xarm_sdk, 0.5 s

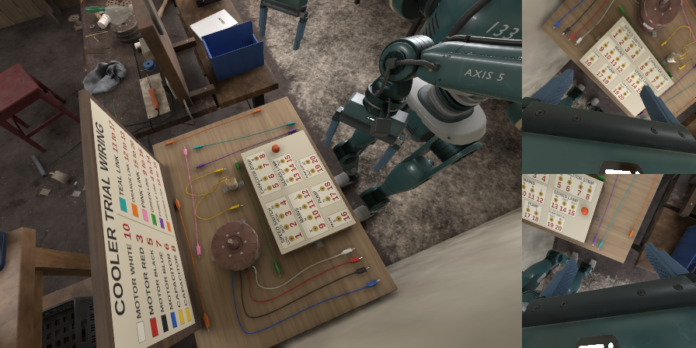R 418 -301 1118, 27 18 -95, 56 -83 0, 110. L 419 120 1118, 27 19 -94, 57 -82 0, 110. Base. Camera 672 301 1598, -8 -41 -91, -93 36 -8
right.set_servo_cartesian([417.9, -301.4, 1118.0, -179.9, -18.8, 34.0])
right.set_gripper_position(850)
left.set_servo_cartesian([419.4, 120.4, 1117.8, 180.0, -19.3, 34.4])
left.set_gripper_position(850)
base.move(0.0, 0.0, 0.0)

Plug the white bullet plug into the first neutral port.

right.set_servo_cartesian([418.1, -301.0, 1066.5, -179.9, -18.8, 34.0])
left.set_servo_cartesian([419.6, 120.7, 1065.6, 180.1, -19.3, 34.4])
